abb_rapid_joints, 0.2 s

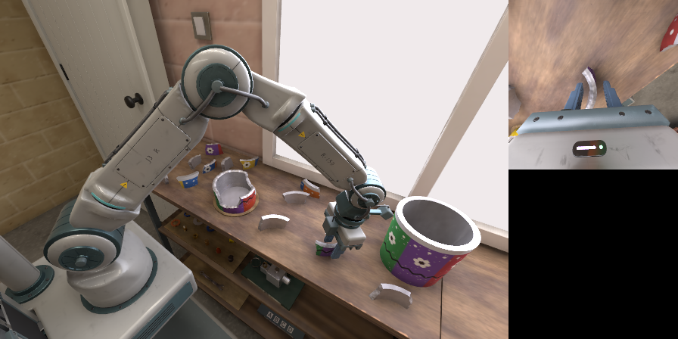R joints 35 42 -14 94 17 51 -13, 447 -366 38, -2 11 -99, -70 -71 -6, 38. Torso joints 462. Camera 35 -432 579, 63 50 -60, 61 -80 -2
MoveAbsJ [34.9,42.1,-14.2,94.0,16.8,51.1,-12.8], vmax, fine, tool0;
g_MoveTo 38.0;
Set_torso [461.6];

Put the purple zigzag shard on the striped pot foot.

MoveAbsJ [35.1,43.2,-13.9,94.6,17.2,49.4,-13.0], vmax, fine, tool0;
